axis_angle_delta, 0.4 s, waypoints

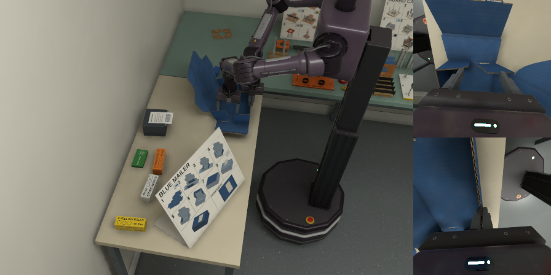R 375 -27 876, -3 14 -99, -99 -15 1, 3. L 470 92 919, 3 0 -100, 99 14 3, 83. Base. Camera 140 1502 2382, 19 -62 -76, -95 -30 0

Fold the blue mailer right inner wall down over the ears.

right position: 0.1 0.0 -0.5; rotation: 0.03 -0.12 -0.99 0.7; gripper: 0.1
left position: -3.0 -0.5 -1.4; rotation: -0.24 0.97 -0.03 2.3; gripper: 7.7
base: 0.0 0.0 0.0
